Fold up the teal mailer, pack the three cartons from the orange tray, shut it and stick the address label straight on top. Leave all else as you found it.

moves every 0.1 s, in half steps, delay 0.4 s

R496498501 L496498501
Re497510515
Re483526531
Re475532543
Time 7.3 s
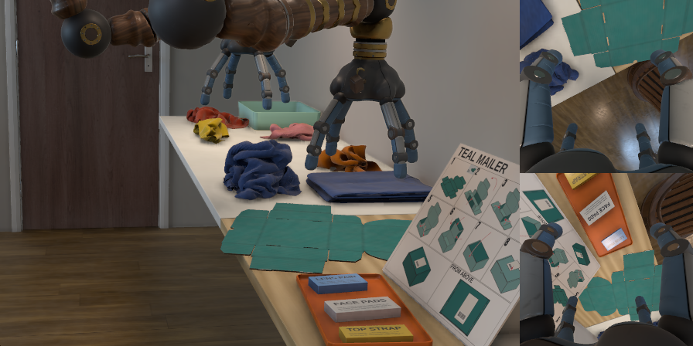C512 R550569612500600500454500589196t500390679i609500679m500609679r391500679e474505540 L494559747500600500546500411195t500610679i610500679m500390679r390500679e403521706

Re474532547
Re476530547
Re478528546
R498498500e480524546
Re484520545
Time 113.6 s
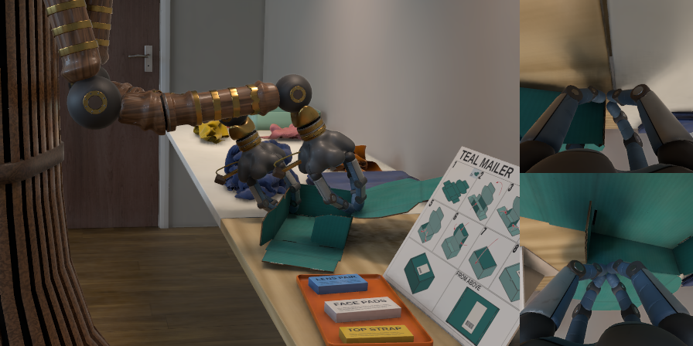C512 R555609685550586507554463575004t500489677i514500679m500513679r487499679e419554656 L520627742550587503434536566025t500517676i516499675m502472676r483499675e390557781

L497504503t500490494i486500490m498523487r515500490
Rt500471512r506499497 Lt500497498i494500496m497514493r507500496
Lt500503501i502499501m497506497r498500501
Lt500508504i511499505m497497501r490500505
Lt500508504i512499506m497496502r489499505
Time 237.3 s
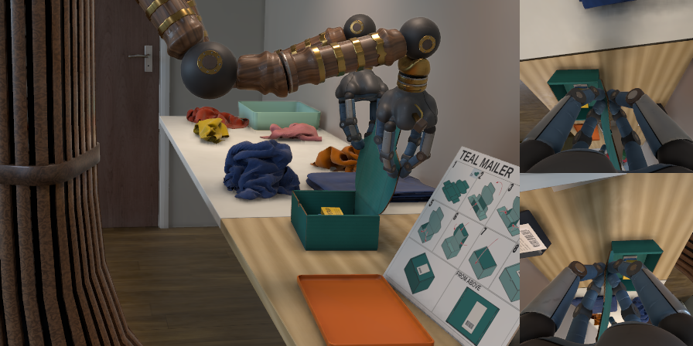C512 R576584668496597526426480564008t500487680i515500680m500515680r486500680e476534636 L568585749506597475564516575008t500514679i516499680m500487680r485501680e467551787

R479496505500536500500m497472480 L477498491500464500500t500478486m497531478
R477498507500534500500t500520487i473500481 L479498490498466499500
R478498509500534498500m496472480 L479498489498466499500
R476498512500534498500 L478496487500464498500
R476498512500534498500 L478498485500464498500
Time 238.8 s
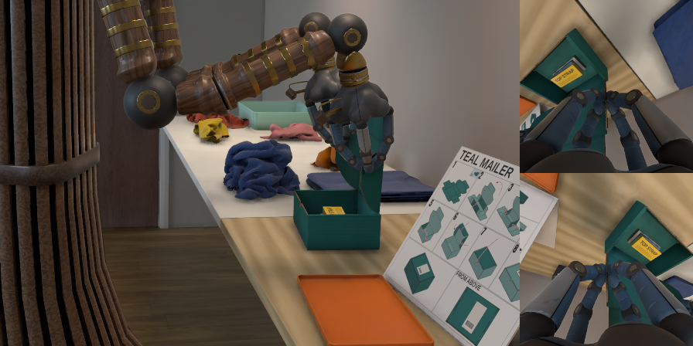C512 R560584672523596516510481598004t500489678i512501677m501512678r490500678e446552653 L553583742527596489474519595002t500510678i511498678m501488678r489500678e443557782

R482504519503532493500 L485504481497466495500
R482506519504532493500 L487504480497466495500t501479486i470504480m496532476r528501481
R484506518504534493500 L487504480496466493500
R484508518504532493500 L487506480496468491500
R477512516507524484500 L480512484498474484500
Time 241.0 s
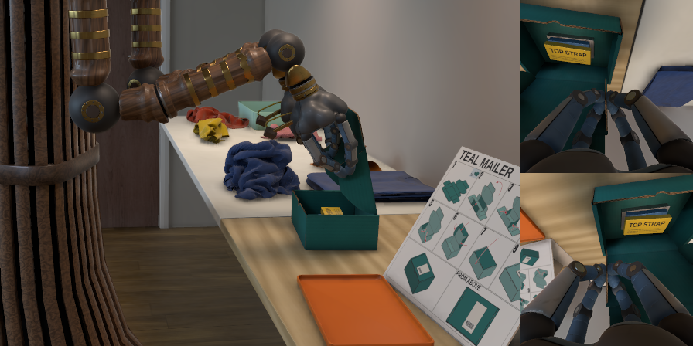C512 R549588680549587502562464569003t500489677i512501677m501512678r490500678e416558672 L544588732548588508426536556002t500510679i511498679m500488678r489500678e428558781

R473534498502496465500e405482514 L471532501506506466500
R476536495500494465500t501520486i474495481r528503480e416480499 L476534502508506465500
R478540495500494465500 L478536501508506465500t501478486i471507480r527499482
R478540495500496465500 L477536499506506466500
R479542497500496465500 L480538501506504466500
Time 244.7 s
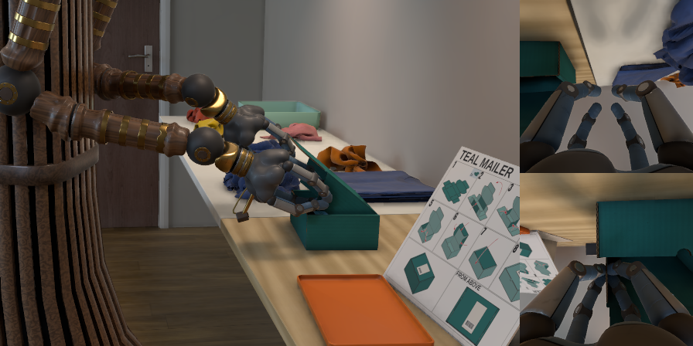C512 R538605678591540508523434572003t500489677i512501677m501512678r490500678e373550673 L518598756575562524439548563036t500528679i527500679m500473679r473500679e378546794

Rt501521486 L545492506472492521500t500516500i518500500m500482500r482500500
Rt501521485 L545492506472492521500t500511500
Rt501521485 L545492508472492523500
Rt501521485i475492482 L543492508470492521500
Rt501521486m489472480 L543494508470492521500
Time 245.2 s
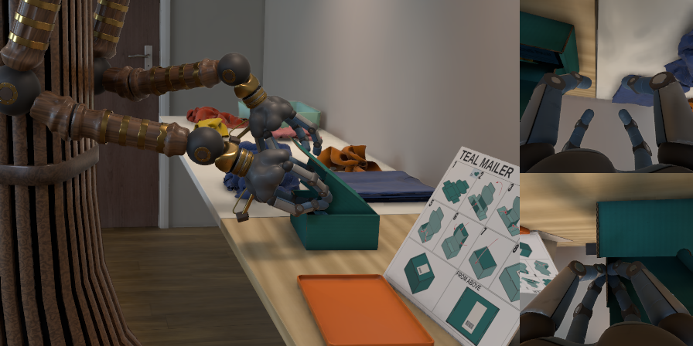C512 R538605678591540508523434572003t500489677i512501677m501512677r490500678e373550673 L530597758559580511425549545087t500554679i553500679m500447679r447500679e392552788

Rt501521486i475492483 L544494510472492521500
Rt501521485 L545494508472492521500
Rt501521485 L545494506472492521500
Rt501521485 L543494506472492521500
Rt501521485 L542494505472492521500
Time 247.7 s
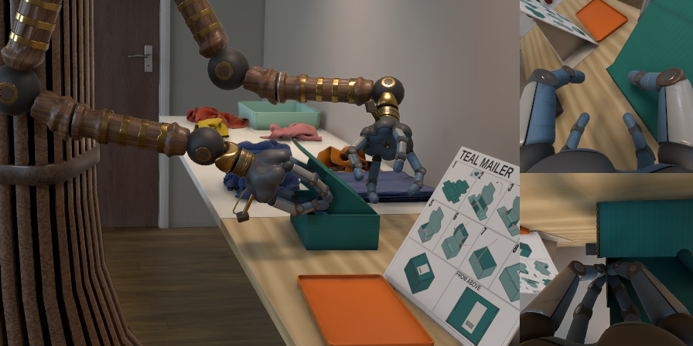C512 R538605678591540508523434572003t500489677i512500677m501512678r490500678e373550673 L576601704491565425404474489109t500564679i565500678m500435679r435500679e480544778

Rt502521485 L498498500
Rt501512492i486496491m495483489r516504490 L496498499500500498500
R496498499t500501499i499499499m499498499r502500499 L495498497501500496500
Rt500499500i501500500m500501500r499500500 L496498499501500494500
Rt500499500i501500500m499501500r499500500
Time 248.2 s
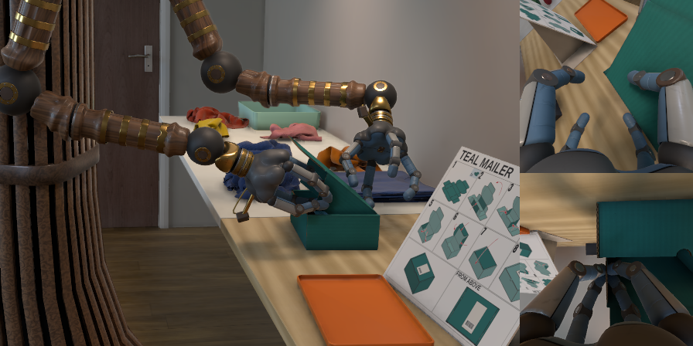C512 R538605678591540508523434572003t500489677i512500677m501512678r490500678e373550673 L573603702493565425403477489109t500564679i565500678m500435679r435500679e476546777

R496498501t500499499i501500499m499502499r498501499 L496498501
R492494500t500498499i502499499m499502499r498501499
R479488499t500491500i509499500m499508500r489501500
R454478496t500487501i513499501m498512500r486500500
R436466490499498502500t500491501i509499501m499509501r490500501
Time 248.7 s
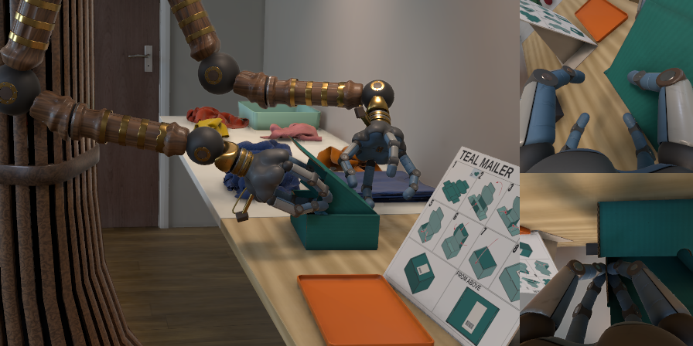C512 R538605678591540508523434572008t500487678i514501678m502514678r488499679e373550673 L573603701495566425403480489109t500564679i565500678m500435679r435500679e475547777

R432456481498498511500t500497501i504500501m500504501
R440450471498498519500
R448448463496498528500
R452446460496498534500e490492517 L500500500t500501500
R451446458494498534500e501500512
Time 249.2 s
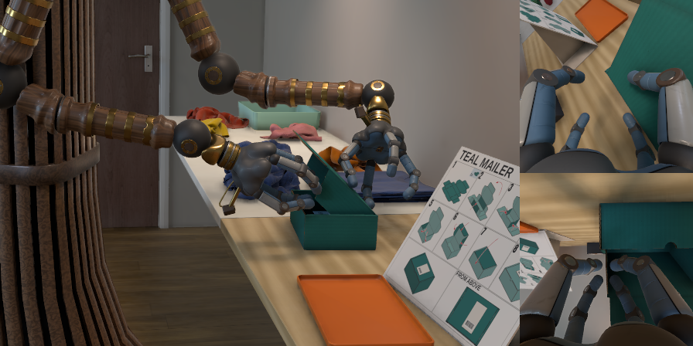C512 R529601677590542508523435572030t500475678i525500678m500524678r476500678e364546672 L573602701495566425403480489109t500564679i565500678m500435679r435500679e474547777

R460456468494498528500e509506502 Lt500501500
R479476482497498515500e512506499
Re510504500 Lt500501500
hold
hold
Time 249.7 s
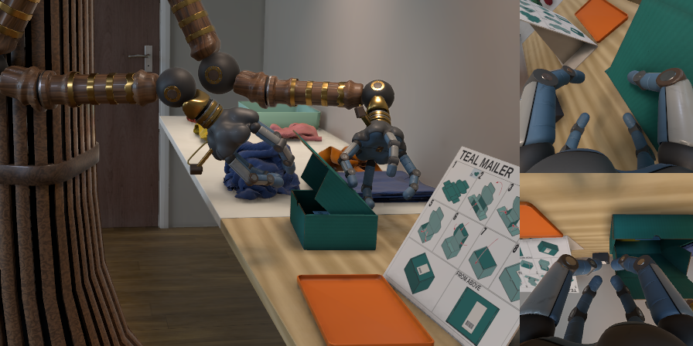C512 R513588668576564508538445575030t500475679i525500678m500525679r475500679e356541675 L573603701495566425403480489110t500564679i565500678m500435679r435500679e475547777

hold
hold
L496498501
R498496500
hold
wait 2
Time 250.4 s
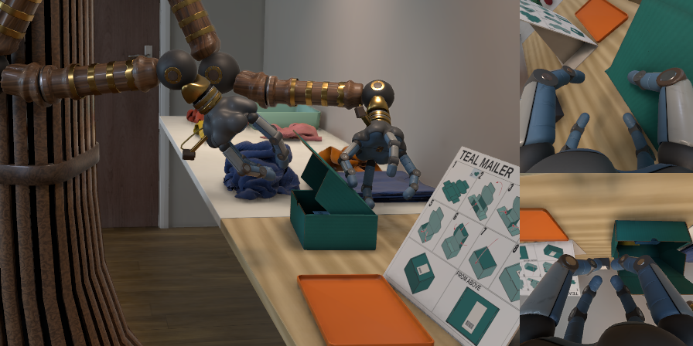C512 R510585665572569508541449576030t500475679i525500678m500525679r475500679e357542675 L573602701495566425403480489110t500565679i565500678m500435679r435500679e475547777

R515470529500502508500 L497498495500504500500
R532442558498502519500 L496498493
R538432567497502523500 L499498496500502500500
R539436569497502523500
R535452578497502523500
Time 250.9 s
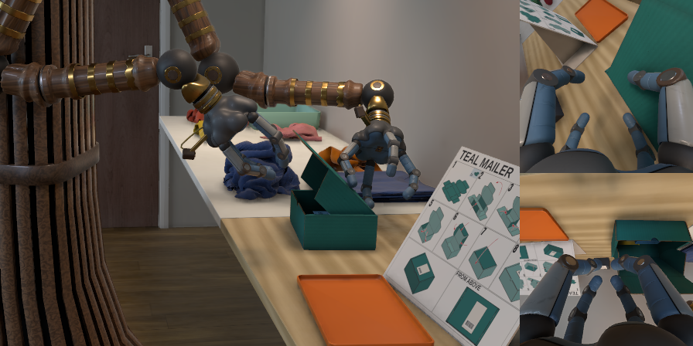C512 R510584666571570508541449576030t500475679i525500678m500525678r475500679e357542675 L573602701495566425403480489110t500565679i565500678m500435679r435500679e474547777

R529472588498500525500 L496498499
R524486595498500525500
R519500592497500523500
R507522566498500517500
R493544532500498510500 L496498499500500498500
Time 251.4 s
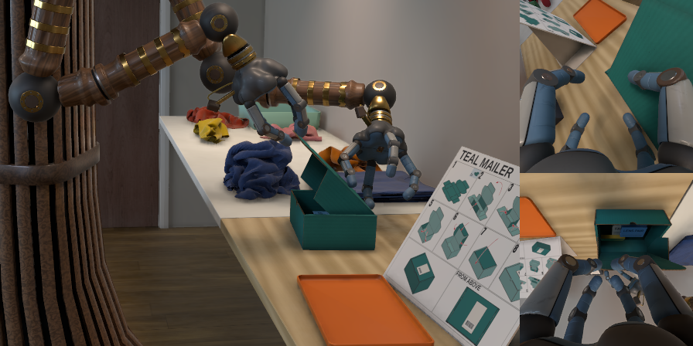C512 R521570686555583505552461576030t500475679i525500678m500525678r475500679e384553673 L573602700494566425403480491110t500565679i565500678m500435679r435500679e476546777

R468562512501498506500 L489496498502500491500
R448576498 L485496499502500483500
R443586493501500496500 L481498498502500473500
R447590494502500491500 L481498498502500467500
R458592495502500489500 L481500496504500464500
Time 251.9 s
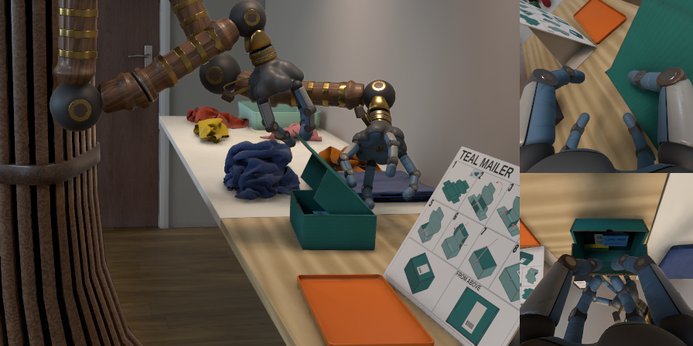C512 R523576703541591504558471576030t500475679i525500678m500525679r475500679e405557671 L572602700495566425402481490110t500565679i565500678m500435679r435500679e475547777

R470594497500500490500r501500500 L481500496504500464500t500499500
R479588497500500492500 L481502498504500464500
R485580497502500489500m501499500 L484504500503500469500
R498570499501500487500r501499500e474490504 L487502499501500479500
R508558500501500487500 L492500500500500490500
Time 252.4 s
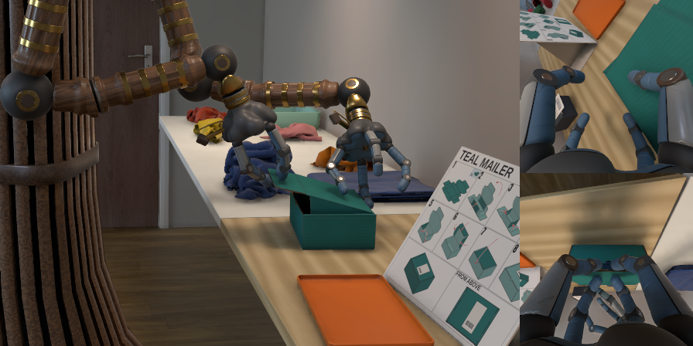C512 R510600702546589504556467576031t500475679i525500678m500525679r474500679e380552672 L568602700513567427401510491110t500565679i565500678m500435679r435500679e460553779

R517546502502500489500 L496500501499500496500
R521536503502500491500
R515522501501500494500m500500501 L500500500
Rm500501501
Rm500503502r497499502
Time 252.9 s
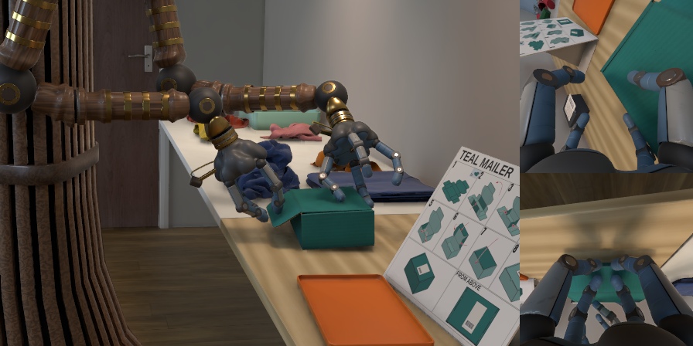C512 R510619702555584505552461576030t500475679i525500678m500524679r476500678e371549672 L565602700527564428405530492109t500564679i565500678m500435679r435500679e447556781

hold
Rm500504502r496499502 Lr500502500
R503504497500500500500m500505502r495499502 L498498499
R501500498499502496500 L499498496500500502500
R491480496502502489500m499506503r494499503 L505498497499500515500
R480456494502500481500r494499503 L512496499496498528500r501503501
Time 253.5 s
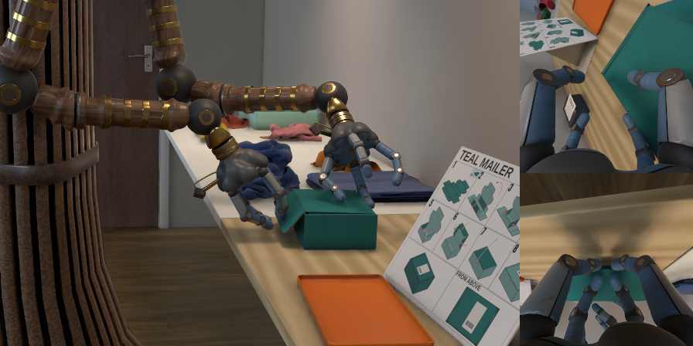C512 R512622702558581506551459576027t500475679i525500678m500522678r478500678e372549672 L565603700527564428405530492109t500564679i565500678m500435679r435499679e447556781

R481444496503500477500m499505502 L516494500496498534500
R487448499503500477500 L515494503498500533500
R494466499501500485500m500498499r500501500 L509494502499500521500r502502500
Rr503501498 Lr502501500
L498500500r501499499
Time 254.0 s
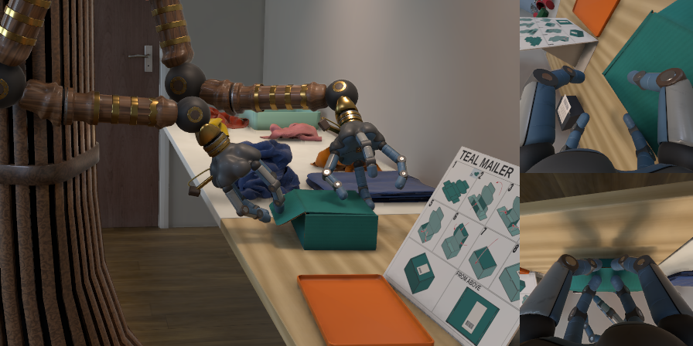C512 R509616702566575506547453575032t500475679i525500678m500527680r473499680e365547672 L567603699518566427402516491109t500564679i565500678m500435679r434500679e453555780

Rm501498499
L498498500500500502500
R502496501 L500498500500500510500r499499500
R508494500 L502498501498498519500
R513492501 L507498503497498521500r499500500
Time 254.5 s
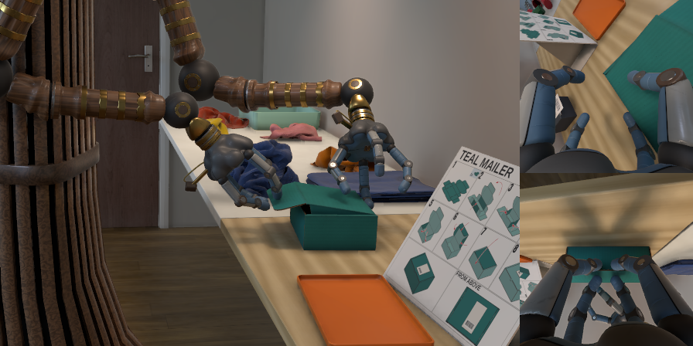C512 R509610702572569506543449575031t500475679i525500678m499526680r474500679e359543672 L569602699509567426400504491109t500564679i565500678m500435679r436501679e462552779

R513490501500498498500 L507500503497500521500
R513486501 L507500503498500519500
R513484501501500496500 L504498501499500515500r499503500
R513480501 Lr499505500
R513478501i499501501m500501501
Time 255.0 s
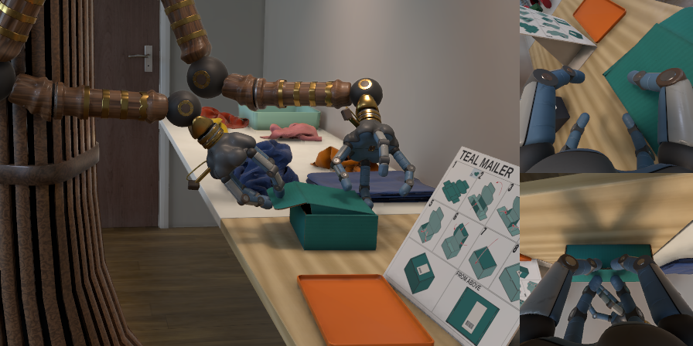C512 R511609702572569507542449575030t500475679i525500678m500524679r475500679e360544672 L570602700500567425401490491109t500564679i565500678m500435679r435498679e467550778

R515476503501500496500t500502500i499502501 Lr501507500
R519476502500500492500 Lr501508501
R521478503500502490500m500502501
R523482503502502489500i498503499m500503501 Lr502509500
R525496502501500487500t500503498 L491500498500498500500r502510500
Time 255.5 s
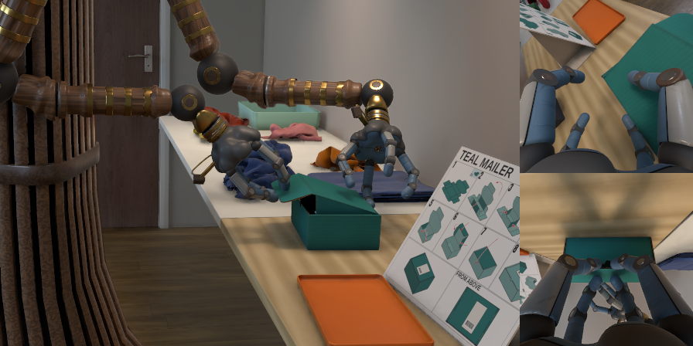C512 R514605702573568507541448575030t500474679i526499679m500523678r475500679e361545671 L571602700495566425402482492109t500564679i565500678m500435679r434496678e474547777

R525510502500500484500i498504499 L489500496501498496500r502511500
R528514504t500504498 L487500497501498496500r502512500
R530512503501500496500i497503498m499503502 L487500497501498496500r502512500
R528514504500500500500t500501500m499504503r500500501 L487500497502496491500
R521518503t500498501 L485500497502496489500r502510499
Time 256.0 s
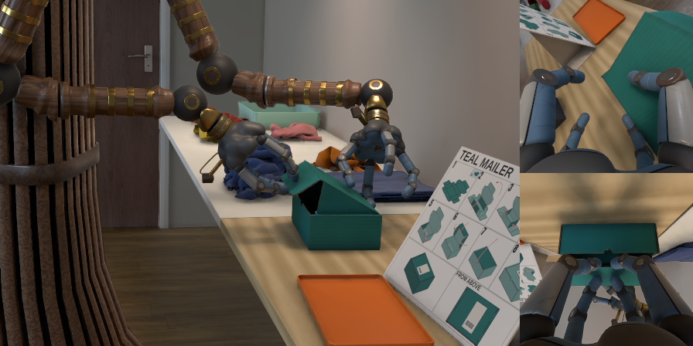C512 R519601702580560508536443574030t500474680i526499680m500524678r475500679e363545672 L571602700496566425402484492109t500564679i565500678m500435679r434496679e474547777

R513510501500500502500i500499500m498505503 L487500497501498494500t500501500
Rr499501501 L491500498
Ri501498501m498506503
R502500500
Rr499501501 Lr503506499
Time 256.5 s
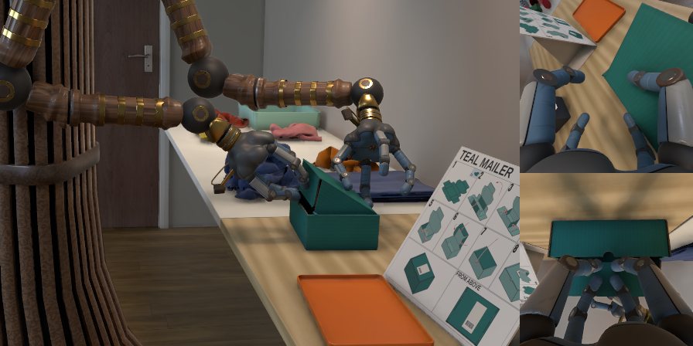C512 R525605703581558507534442574027t500476679i523502678m501523678r476499679e368548673 L570602700502567426401493491109t500564679i565500678m500435679r435501679e468550778

Rm499506503
R500502500m499507502 L491500498500498498500r503506500
R496514499499500502500 L487500497502498491500r503505500
R492526500499500504500r498500500 L483500498504498483500
R492528500499500504500r499500500 L481500496503500477500t500501501
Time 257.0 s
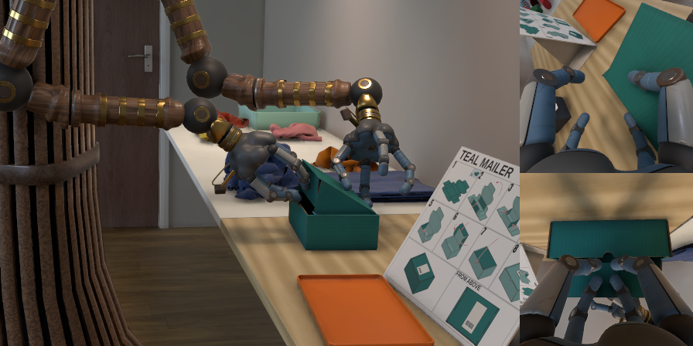C512 R526605703581558508535442574029t500475679i525500679m500524679r476500679e369548672 L570602700502567426401494491110t500565679i565500678m500435679r435502679e467550778

R492526500499500504500r500500499 L479502497502500475500r503504500
R494518499 L479504497502498475500
R492506500i501500500m500506503 L481506496502498475500
R477496497 L481508496503498477500t500503500
R464484494500500502500 L483508496503498479500r504504499
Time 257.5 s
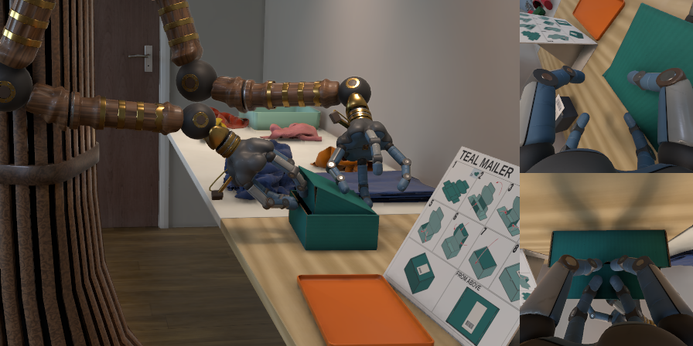C512 R524611703579560507536444574030t500475679i524500679m499525679r475500679e369548672 L568602700512567427401508492109t500564679i565500678m500435679r435502679e460552779

R472460486501500506500m497506502 L483508496504498481500t500503500r504503499
R491442479498502511500m499499499e496500493 L487506497502498483500t500503500
R521444485499502513500m500496498e531516499 L491506498502500489500r502502500
R540458495499500513500m501495498e555526499 L494504499r501502500
R532476497 Lt500503501r500501500
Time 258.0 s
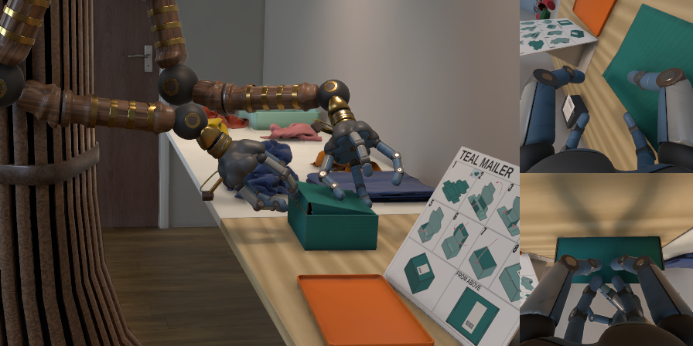C512 R518610702578562508537444574035t500475679i525500679m500529681r475500679e365546672 L565602699526564428405528491110t500564679i565500678m500435679r436502679e448556781

hold
R498498500500500500500 Lt500502501
Lr499500500
R500500500500500502500t500497500i503500500m500502500r497500500 L497498503500498498500t500498500i498500500m500503500r503499500
R523508501499498513500t500496500i504500500m500503500r496500500 L509474522500494498500t500492499i492500500m500508500r508499500
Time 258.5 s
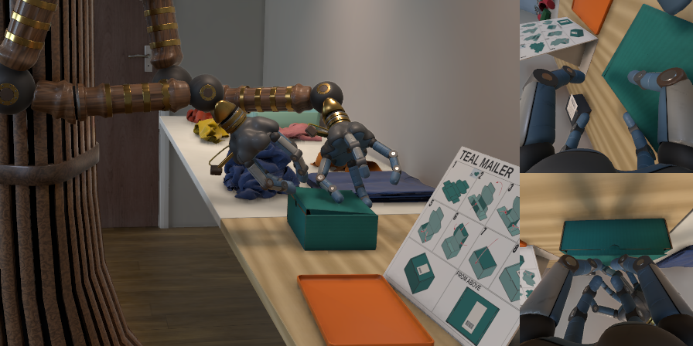C512 R523600699572569507542449575031t500475679i525500679m500526679r475500679e371549670 L564603699529564428406534492110t500565679i565500678m500435679r437502679e444557781

R546516502496494526500 L521448546499492496500t500488499i488500500m500512500r512499500
R550518503496494528500m500502500 L522446567500494500500t500488500i488500500m500512500r512499500
R540518503497494523500 L515460573499498504500t500489500i489500500m500512500r512499500
R523516501497496515500 L505476548t500489500i489500500m500512500r511500500
R506514501498500509500 Lt500488500i489500500m500512500r511500500
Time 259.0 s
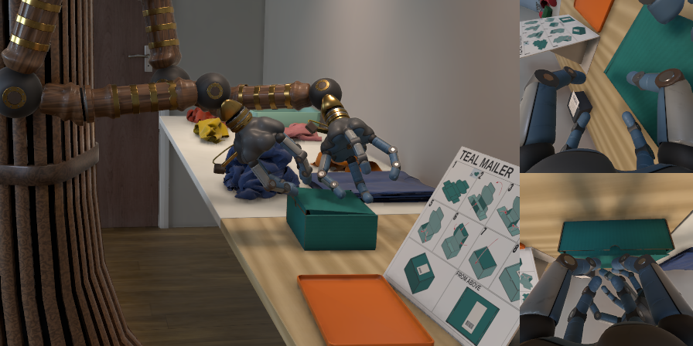C512 R526601699567574507545452576036t500472679i527500679m500527679r473500678e375551670 L566598703532563429407535489101t500560679i561500679m500440679r442501679e444557782

R500516500499500504500 Lt500489500i489500500m500512500r512500500
R500516500500500502500t500498501 Lt500488500i489500500m500512500r512500500
R500510500500500502500 Lt500488500i489500500m500512500r512500500
R500504500t500497501 L500498500t500489500i488500500m500512500r511500500
Rt500496501 Lt500495500i489500500m500505500r505500500
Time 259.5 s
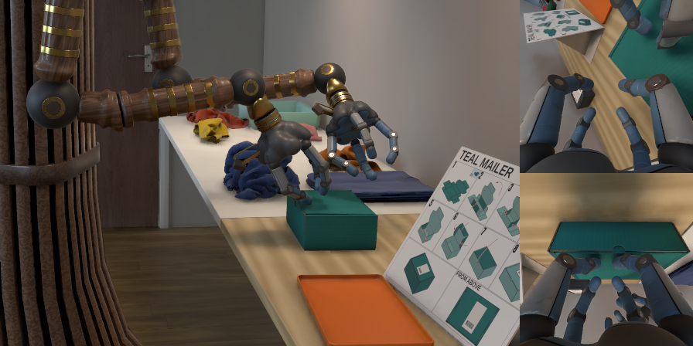C512 R534606699555584507549461578036t500473678i529500679m500528679r471500679e394556670 L569592715532563429406533487064t500541679i543500679m500458679r459500679e444557783

Lt500496500i495500500m500505500r504500500
R500498500t500495502 L499500502502502500500t500497499i495500498m500506498r506500498
R508466498499500504500 L493502512512510499500t500489495i486500492m500517492r517500492
R521436495499500506500 L485504522522518499500t500499500i499500500m500501500r501500500
R553450481498500499500t500501500 L484504526526522498500t500503501r495500502
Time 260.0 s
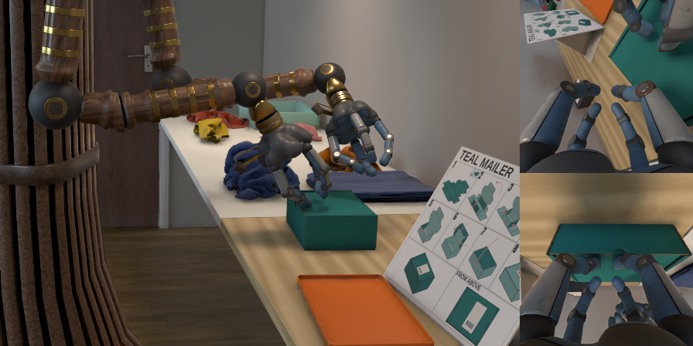C512 R534608699553584507549462578036t500473678i528500679m500528679r471500679e395556670 L569591715532563429407533487034t500527679i527500679m500473679r473500679e444557783

R583482466495502489500 L484506526526522498500t500505503
R595498459496504484500t500502499 L484506526526524498500
R597500457498504482500 L481506525527524500500
R597498457497502480500 L481506525527522500500
R597498459495502481500 L483504524528522498500
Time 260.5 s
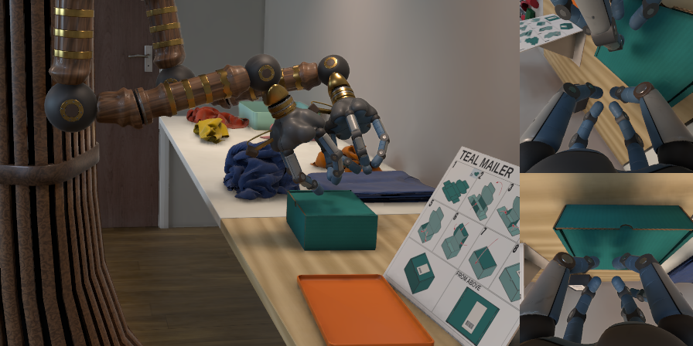C512 R543599696553585505550464579040t500469679i528500679m500528679r471500679e403557669 L566593720524573437407536506026t500524678i523500678m500478678r478500678e447556783

R597498457495504481500 L483506524528524498500
R597498457495504481500 L481508525527524500500
R597498459496502482500 L481508525527522500500
R597498459498502482500 L483506524526522498500
R597500457497504480500 L481506525526524498500
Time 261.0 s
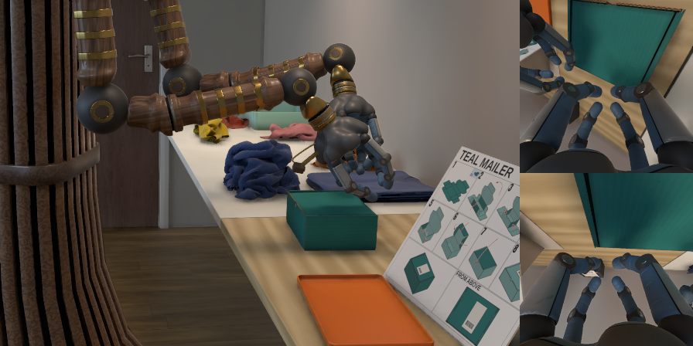C512 R571599684566575501546459579038t500471679i528500679m500528679r471500679e420558668 L561596728514587453412533535029t500524679i524500678m500476679r475500679e451555782

R595500457495504481500 L483506523526522498500
R595498459496502482500 L489502515516512498500
R590496463496502482500
R554496475497502488500
hold
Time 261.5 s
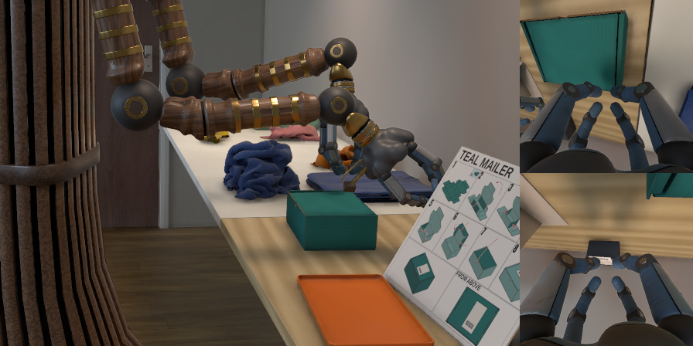C512 R599600672577564496541455579038t500471679i528500679m500528679r471500679e438555666 L557598736508596474423522560029t500524679i525500678m500476679r475500679e453555781

hold
hold
hold
R500500500
L500500500
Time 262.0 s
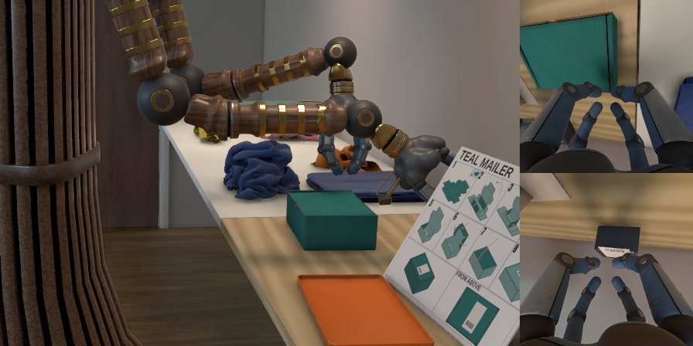C512 R614599665583556494538453580038t500471679i528500679m500528679r471500679e452551664 L556599737507597478425520564029t500524679i525500678m500476679r475500679e453555781

L500500500
hold
hold
R512540506
R525578509501502498500
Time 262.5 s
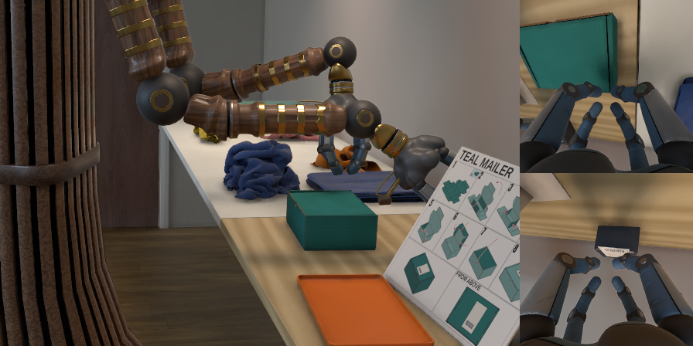C512 R614599665583556494538453580038t500471679i528500679m500528679r471500679e451551664 L556599737507597478425520564029t500524679i525500678m500476679r475500679e453555781

R531566509
R533536511500500500500
R531514511
R525504509
R512498506
hold
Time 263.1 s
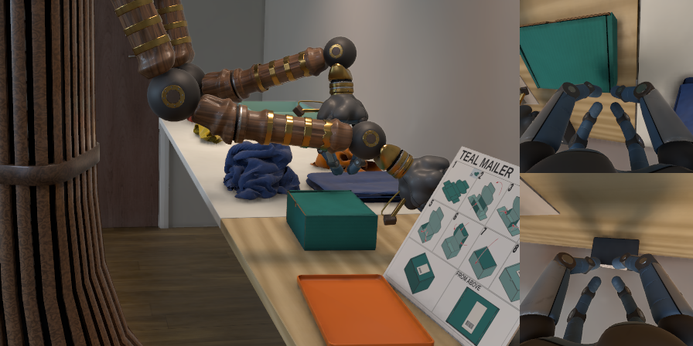C512 R619611667583555493538452579038t500471679i528500679m500528679r471500679e458549664 L556599737507597478425520564029t500524679i525500678m500476679r475500679e453555781

hold
R500498498
hold
Rt500502500i497500500m500497500r502500500
R498496500t500504500i495500500m500495500r504500500
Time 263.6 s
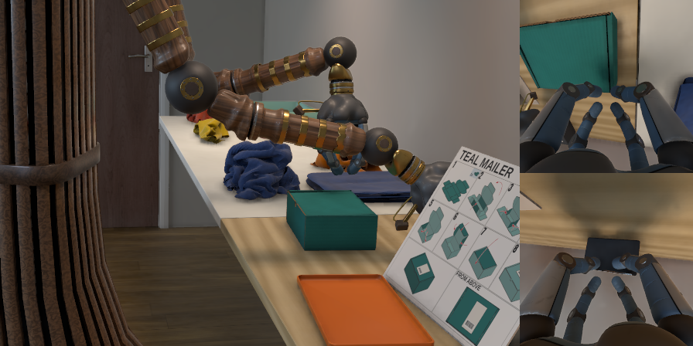C512 R625613668583555493538452579038t500471679i528500679m500528679r471500679e466545665 L556599737507597478425520564029t500524679i525500678m500476679r475500679e453555781

Rt500504500i495500500m500495500r504500500
R498494500t500504500i495500500m500494500r505500500
Rt500504500i495500500m500494500r505500500
R498494500t500504500i495500500m500494500r505500500
R498494500t500504500i494500500m500494499r505500500
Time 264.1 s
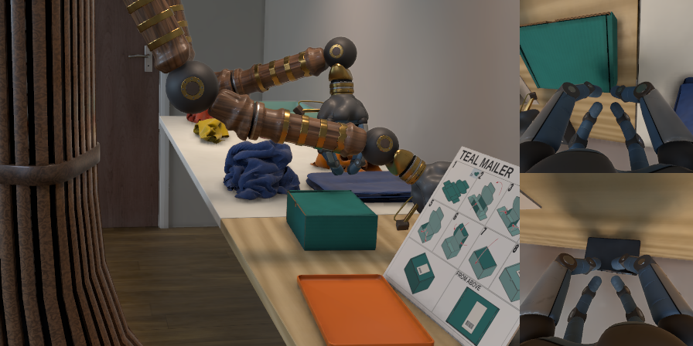C512 R625613668583555493538452579033t500474679i526500679m500525679r474500679e466545665 L556599737507597478425520564029t500524679i525500678m500476679r475500679e453555781

R498494499t500504500i494500500m500494499r505500500
Rt500504500i494500500m500494500r505500500
R498494500t500505500i494500499m500495500r505500500
Rt500505500i494500499m500495500r506500500
Rt500505500i494500499m500499499r506500499
